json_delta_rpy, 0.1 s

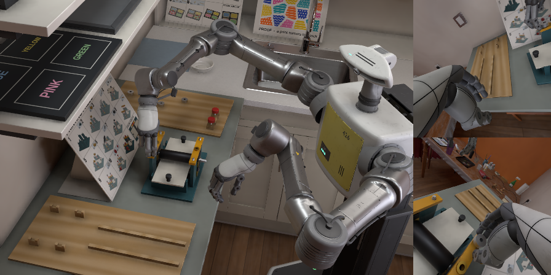R 677 -251 142, 1 -1 -100, 30 96 -1, 31, tips 15 27 134, 26 74 135, 7 74 135, -11 44 71. L 526 57 183, 0 -1 -100, -100 2 0, 30, tips 15 -28 134, 25 -74 135, 7 -73 135, -11 -74 131. Base. Camera 1001 1096 1235, -29 -75 -60, -95 32 6

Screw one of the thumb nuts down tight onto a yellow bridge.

{"right": {"position": {"x": 0.8, "y": 1.1, "z": -0.3}, "rotation": {"roll": 0.2, "pitch": 0.0, "yaw": 8.6}, "grip": 0.22}, "left": {"position": {"x": 0.2, "y": 0.6, "z": -0.1}}}
